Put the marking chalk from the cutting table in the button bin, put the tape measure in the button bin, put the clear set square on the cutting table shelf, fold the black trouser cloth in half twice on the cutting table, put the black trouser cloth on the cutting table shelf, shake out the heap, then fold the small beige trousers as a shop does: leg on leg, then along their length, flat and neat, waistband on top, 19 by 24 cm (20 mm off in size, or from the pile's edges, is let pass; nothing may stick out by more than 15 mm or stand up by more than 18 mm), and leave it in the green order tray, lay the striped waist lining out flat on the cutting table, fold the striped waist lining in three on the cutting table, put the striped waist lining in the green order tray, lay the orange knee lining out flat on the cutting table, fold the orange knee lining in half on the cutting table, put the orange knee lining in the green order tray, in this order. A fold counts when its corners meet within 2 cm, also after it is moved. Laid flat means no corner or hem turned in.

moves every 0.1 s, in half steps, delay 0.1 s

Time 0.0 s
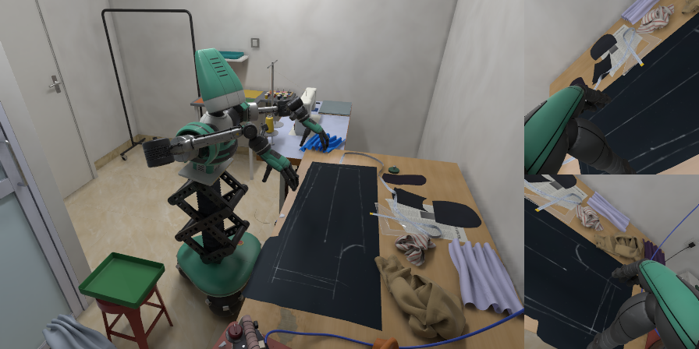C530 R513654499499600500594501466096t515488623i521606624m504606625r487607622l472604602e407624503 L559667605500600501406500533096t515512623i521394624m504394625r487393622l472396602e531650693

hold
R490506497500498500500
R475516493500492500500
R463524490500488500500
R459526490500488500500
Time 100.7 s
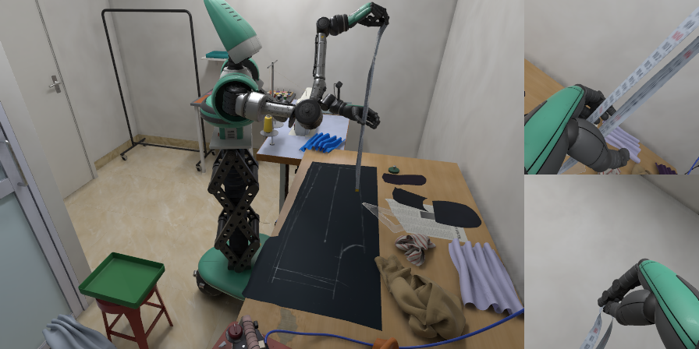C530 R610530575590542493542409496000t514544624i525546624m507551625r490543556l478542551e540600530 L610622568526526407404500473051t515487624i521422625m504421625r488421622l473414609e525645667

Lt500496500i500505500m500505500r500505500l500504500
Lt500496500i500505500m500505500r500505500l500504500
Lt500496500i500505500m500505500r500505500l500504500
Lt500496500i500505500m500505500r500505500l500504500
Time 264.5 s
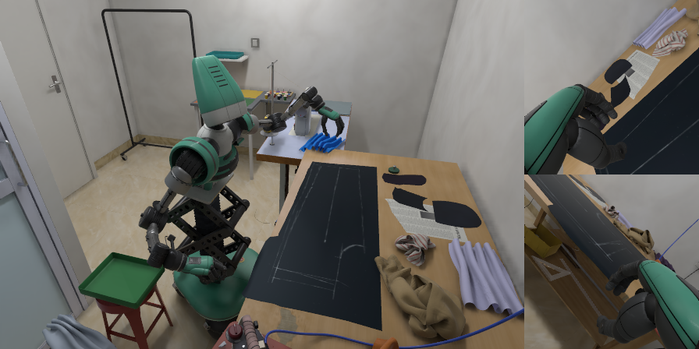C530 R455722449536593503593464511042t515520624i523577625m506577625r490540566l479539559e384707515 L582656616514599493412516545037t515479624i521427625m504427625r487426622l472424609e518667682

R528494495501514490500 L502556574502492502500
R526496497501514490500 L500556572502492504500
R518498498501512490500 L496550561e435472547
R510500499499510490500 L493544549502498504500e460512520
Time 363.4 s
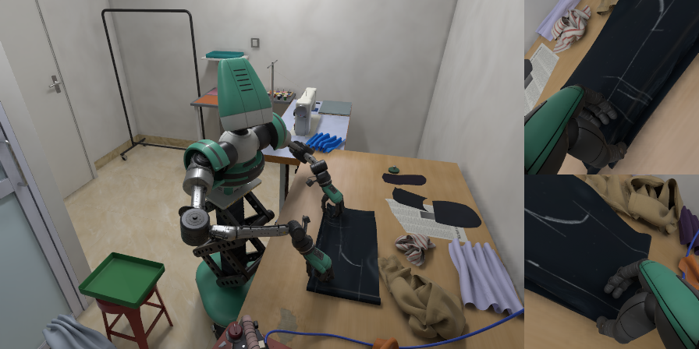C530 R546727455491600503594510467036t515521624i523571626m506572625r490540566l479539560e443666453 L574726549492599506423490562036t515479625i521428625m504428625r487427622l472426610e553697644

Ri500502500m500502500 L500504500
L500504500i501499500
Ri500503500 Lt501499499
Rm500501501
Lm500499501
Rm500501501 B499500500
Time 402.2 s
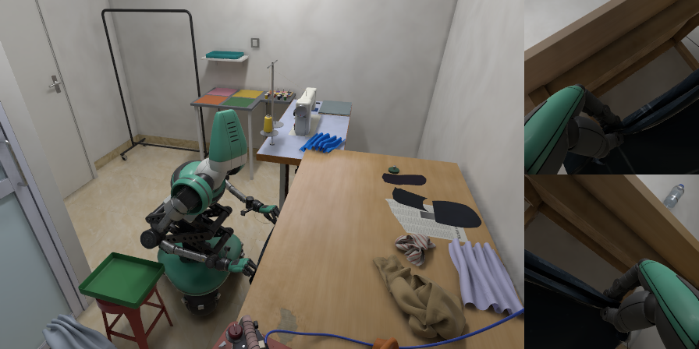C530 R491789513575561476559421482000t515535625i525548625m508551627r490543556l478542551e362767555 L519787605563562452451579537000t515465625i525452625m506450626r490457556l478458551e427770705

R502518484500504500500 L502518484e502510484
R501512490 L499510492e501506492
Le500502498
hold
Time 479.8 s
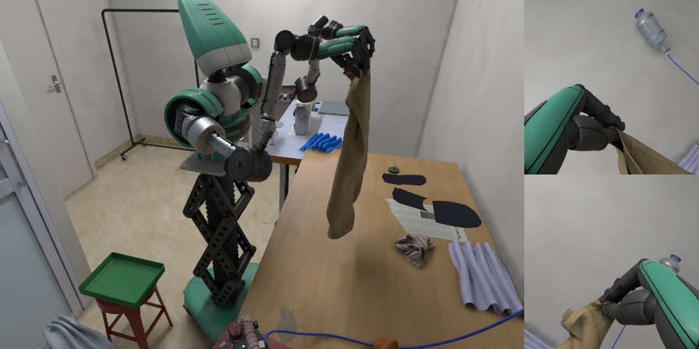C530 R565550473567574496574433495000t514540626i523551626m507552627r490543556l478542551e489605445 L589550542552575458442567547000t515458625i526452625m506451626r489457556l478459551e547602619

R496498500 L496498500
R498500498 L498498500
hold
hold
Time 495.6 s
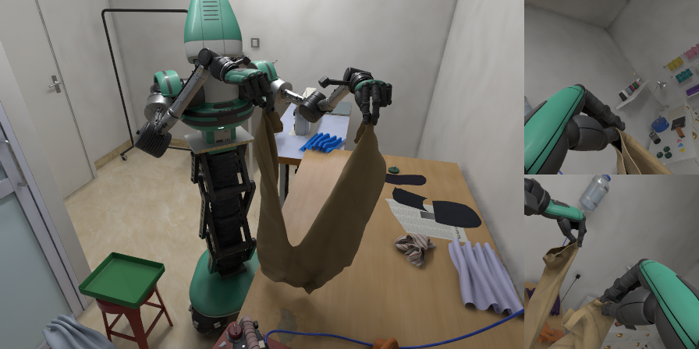C530 R502570455542582461559442444000t514540626i523551626m507552627r490543556l478542551e409606490 L564569435500564424501576564000t515458625i526452625m506452626r489457556l478459551e549602555

R526536501 L513538505
R518536516500498502500 L510534517
R513534531500496502500 L509534531502500500500
R510530537502496502500 L510530539
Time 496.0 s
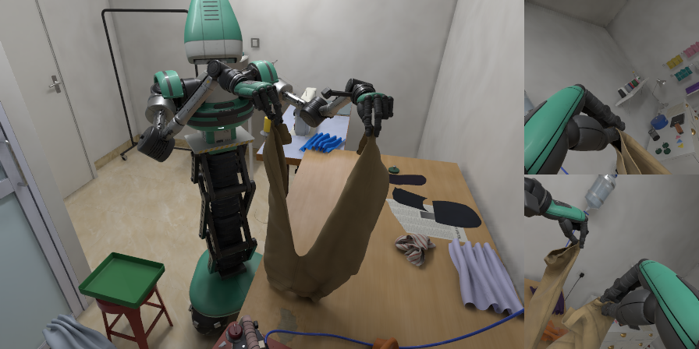C530 R508578457542582461561443444000t514540626i523551626m507552627r490543556l478542551e410610491 L567577437500564424500576564000t515458625i526452625m506452626r489457556l478459551e550608558

R510530539502494502500 L512530539504500500500
R510532537502494504500 L512532537
R512532535502494504500 L512532535502502502500
R512532535 L512532535502502502500
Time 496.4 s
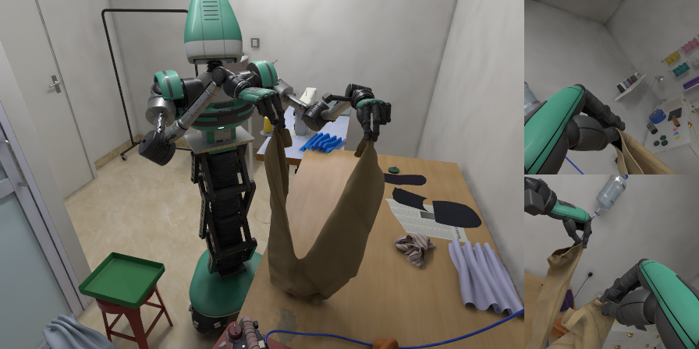C530 R510585464542584464564445446000t514540626i523551626m507552627r490543556l478542551e410615493 L569584445500566425501575566000t515458625i526452625m506452626r489457556l478459551e554615565

R512532535502496502500 L512532537504500500500
R510532537502494502500e496512504 L512532537504500500500e518520540
R510530537502494502500 L510532537
R510530537502494502500 L510532537502500500500
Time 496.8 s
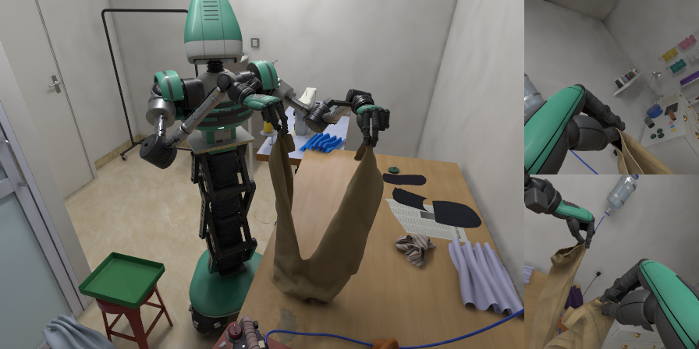C530 R513592472542585467566447447000t514540626i523551626m507552627r490543556l478542551e410618494 L572591453500568426501574568000t515458625i526452625m506452626r489457556l478459551e557621573

R512532537502494504500 L512532537504500500500
R512532535500494504500 L512532535
R512532535500494502500 L512530535504502502500
R512532537502496502500 L512532537
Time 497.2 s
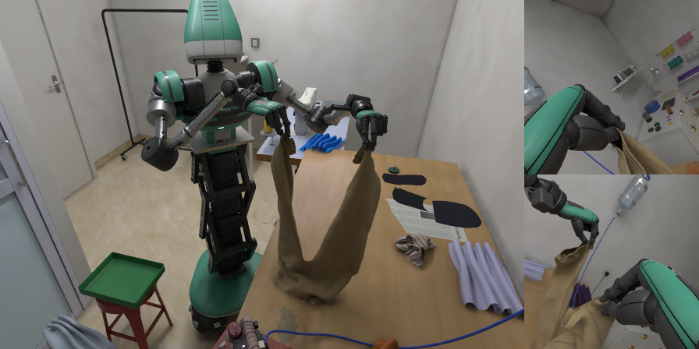C530 R515599480541586469570449450000t514540626i523551626m507552627r490543556l478542551e411622495 L574599460500569428501572569000t515458625i526452625m506451626r489457556l478459551e560625581

R512532537502496502500 L510532537502500500500
R510532537502494504500 L510532537502500500500
R510532535502494504500 L510532535504500500500
R512530535502494502500 L512532535504500500500
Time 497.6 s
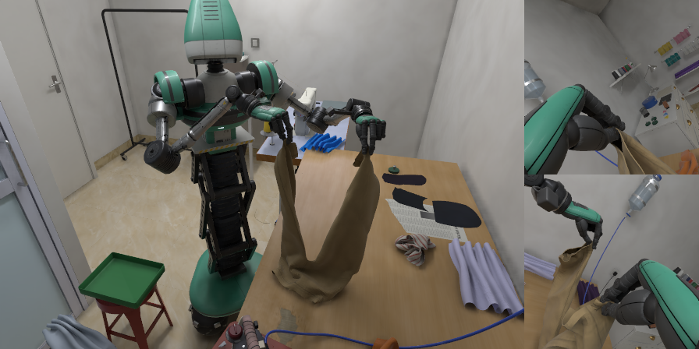C530 R518607488541587472572451452000t514540626i523551626m507552627r490543556l478542551e411625497 L577606468499571429501571571000t515458625i526452625m506451626r489457556l478459551e562629590

R512532537502494502500 L512532537504500500500
R512532537 L512532537
R510532535500496502500 L512530537502500500500
R510532535502494504500 L512532537504500500500
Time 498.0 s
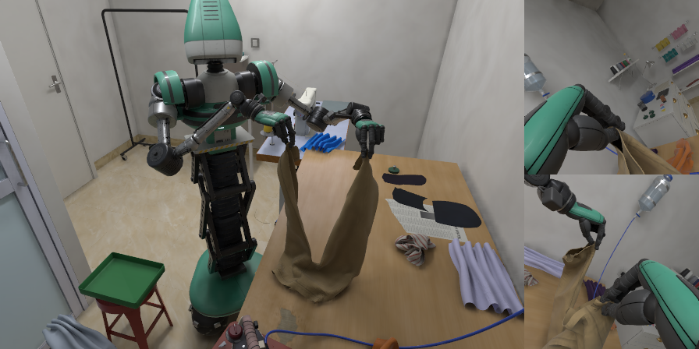C530 R520614495541588475574452453000t514540626i523551626m507552627r490543556l478542551e413629499 L579613476500572431501569572000t515458625i526452625m506451626r489457556l478459551e562631599

R512532535502494504500 L510532535
R512532537502494502500 L510532535504500502500
R512532537500494502500 L512532535
R510532535500496502500 L514532537502500500500
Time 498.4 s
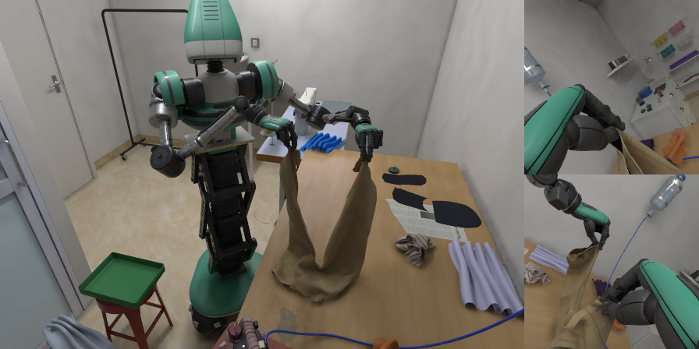C530 R523620502540589478577454456000t514540626i523551626m507552627r490543556l478542551e414632502 L582619482500574432500568574000t515458625i526452625m506451626r489457556l478459551e563633607

R512532535502496502500 L512532537504502500500
R512532537502494504500 L510532537
R512532535500494504500e507508507 L510532537502500500500
R510532535500496502500e505508508 L512534535504500500500
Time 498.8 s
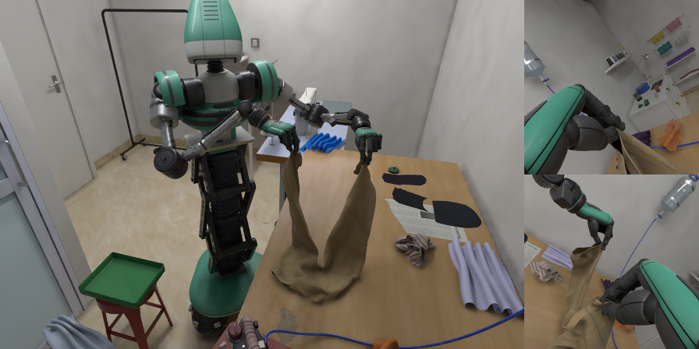C530 R526628511539590480580456459000t514540626i523551626m507552627r490543556l478542551e416635504 L585627491499575434501566575000t515458625i526452625m506451626r489457556l478459551e562633615

R510532535502496502500 L512532535
R512532537502494502500 L512532537504500502500
R512532535500494502500 L512532537
R512532535500494504500 L512532537504500500500
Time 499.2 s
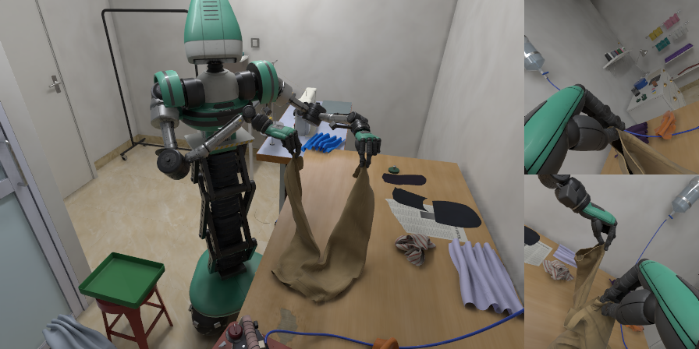C530 R528635518538591482582458461000t514540626i523551626m507552627r490543556l478542551e417638507 L587634499499577436500564577000t515458625i526452625m506451626r489457556l478459551e560634623

R512532537502494504500 L510534535
R512530537502496502500 L510532535504500500500
R510532535502496502500 L512532535
R512532535500494502500 L512532537504500500500
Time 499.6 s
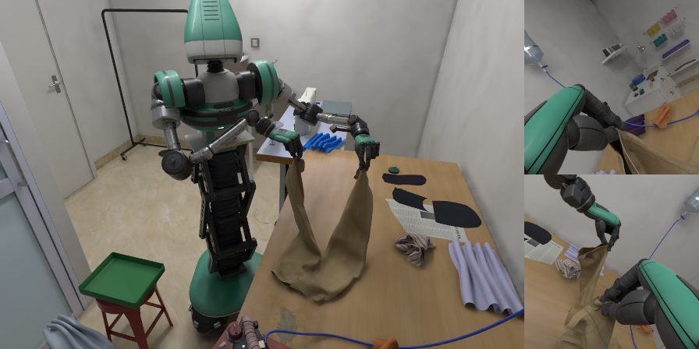C530 R531642526537592484584460464000t514540626i523551626m507552627r490543556l478542551e419641510 L590641506500578437501563578000t515458625i526452625m506451626r489457556l478459551e557636629

R512532535500494502500 L512534537
R512532535500494502500 L512532537504500500500
R512532537502494502500 L510532535
R512532537502496504500 L510532535504500502500
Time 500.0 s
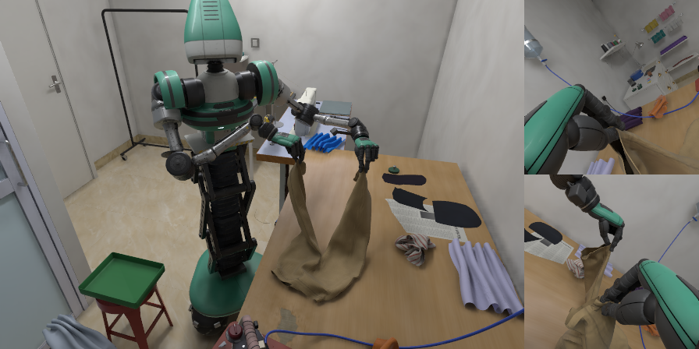C530 R533649533536592486586462467000t514540626i523551626m507552627r490543556l478542551e421643513 L592648514500579439501561579000t515458625i526452625m506451626r489457556l478459551e554638633

R510532533500496504500 L512532535
R507526529500496502500 L509526529502500500500
R506518519 L506518519502500500500
R503508510500498500500 L503510510
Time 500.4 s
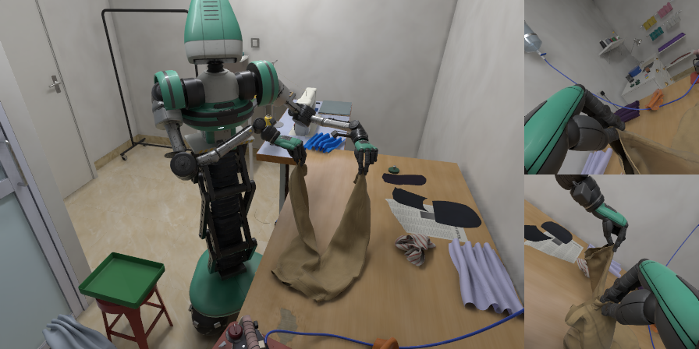C530 R535656540534593488588464469000t514540626i523551626m507552627r490543556l478542551e424646517 L595655521499580440500560580000t515458625i526452625m506451626r489457556l478459551e550641636

hold
hold
hold
hold
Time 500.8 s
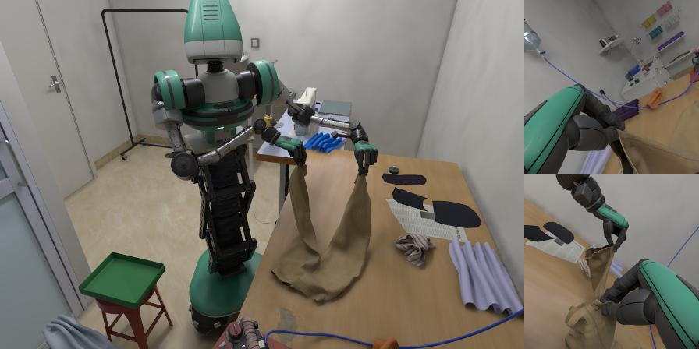C530 R536656541534593488588464470000t514540626i523551626m507552627r490543556l478542551e424646517 L595656521499580441500559580000t515458625i526452625m506451626r489457556l478459551e549641637

hold
hold
hold
hold
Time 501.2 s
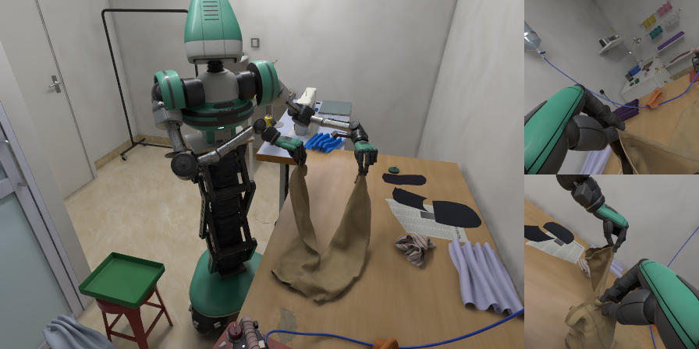C530 R536656541535593488588464470000t514540626i523551626m507552627r490543556l478542551e424646517 L595656521499580441500559580000t515458625i526452625m506451626r489457556l478459551e549641637

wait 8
R500500498 L498498498
R500500496 L498498496 B499501501
R499500492e499494492 L499498492 B497501501
R499498490 L499500488500502500500 B496502501
R497498488500502500500 L497500486 B495502502
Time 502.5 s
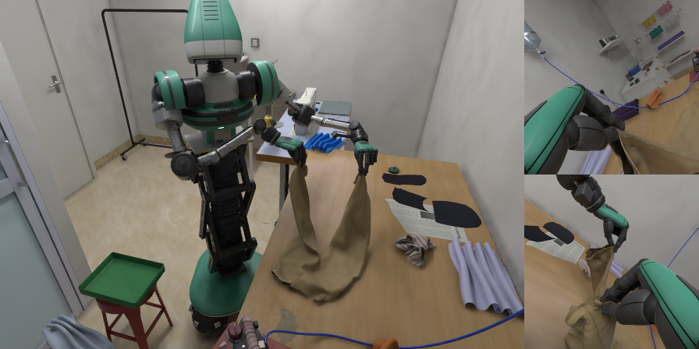C530 R536656540535593488588464470000t514540626i523551626m507552627r490543556l478542551e424645517 L595656521500580441500559580000t515458625i526452625m506451626r489457556l478459551e550641637

R496498484 L496498482 B494503503
R498500482 L498498480 B493503503
R498500480 L497498476500502500500 B492504503
R498500478500502500500 L495498472 B491505504
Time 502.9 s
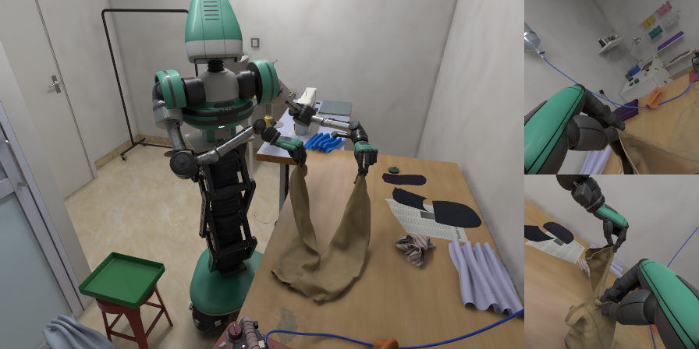C530 R536656541535593488588464470000t514540626i523551626m507552627r490543556l478542551e423645518 L595656521499581441500559581000t515458625i526452625m506451626r489457556l478459551e551641638

R497498474 L495498470 B490505504
R497498472 L497500470500502500500 B490505504
R495500468500502500500 L494500466 B489505505
R494500466 L492498463500502500500 B488506506
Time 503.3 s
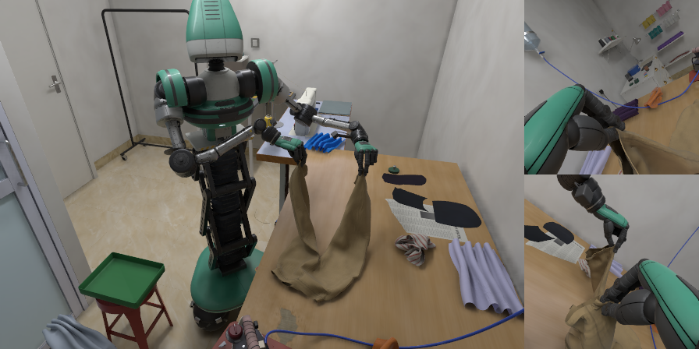C530 R536656541534593488588464470000t514540626i523551626m507552627r490543556l478542551e422644521 L595656521499581441500559581000t515458625i526452625m506451626r489457556l478459551e552641638

R496498464500502500500 L494498460500502500500e513496470 B487506506
R496498464 L494498460 B487507505
R496500464500504500500 L494498458500502498500 B486507505
R496500460 L493500456500504498500 B485507506
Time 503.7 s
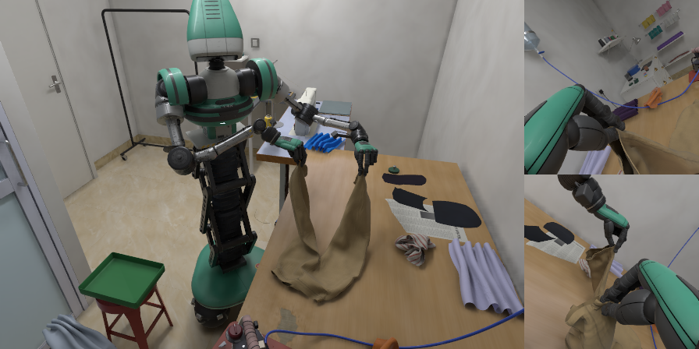C530 R536656541534593489588464470000t514540626i523551626m507552627r490543556l478542551e420643524 L595656521499581441500559581000t515458625i526452625m506451626r489457556l478459551e554641640

R496498460500502500500 L493500454 B485507507
R494498460498502500500e486486483 L493498452498502500500 B485507507
R494498458 L493498452500502500500 B485508506
R496500458500504500500 L493498452500502500500 B485508506
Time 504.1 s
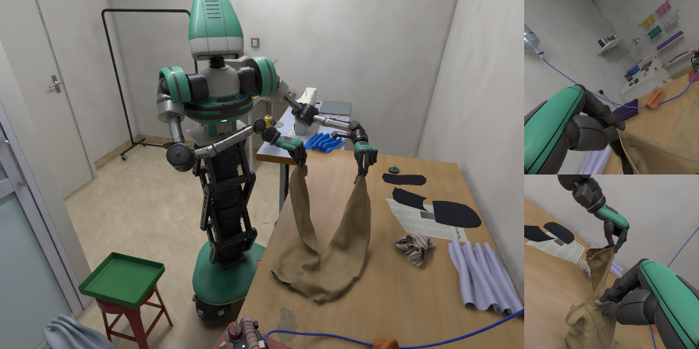C530 R536656541534593488588464470000t514540626i523551626m507552627r490543556l478542551e418641528 L595656521499581441501559581000t515458625i526452625m506451626r489457556l478459551e554641639

R496500458 L493498452500502500500 B485508506
R496500458500502500500 L495500452500504500500 B484507507
R493498456500502500500 L493498452 B484507507
R494498458500504500500 L491498455 B484507507
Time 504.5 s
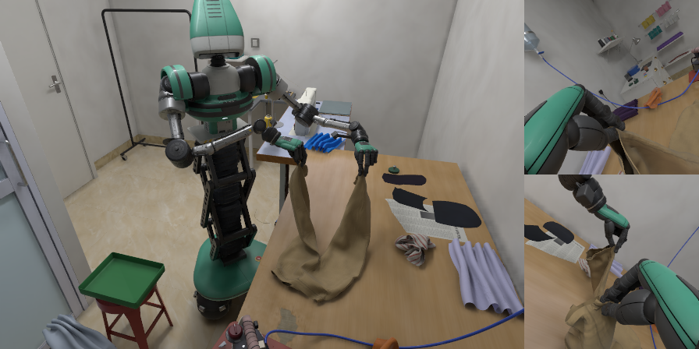C530 R536657540534593488588464470000t514540626i523551626m507552627r490543556l478542551e417639532 L595656521499581441501559581000t515458625i526452625m506451626r489457556l478459551e553641639

R494498460 L491498455500502498500 B485508506
R496500460500502500500 L493500454 B485508506
R498500460500502500500 L495500456500502500500 B486507506
R498498462500502500500 L496500458500502500500 B486506506
